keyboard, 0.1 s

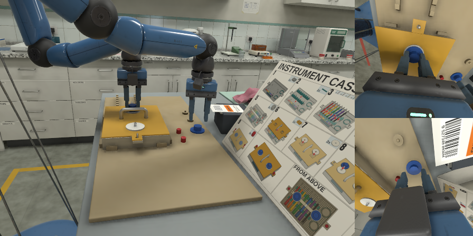R 87 291 736, 1 100 0, 100 -1 -4, 38. L -142 278 789, 0 100 0, 98 0 20, 27. Base. Camera 355, 2 38 93, 100 -6 0

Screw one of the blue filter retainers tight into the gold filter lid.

L> e12 x27
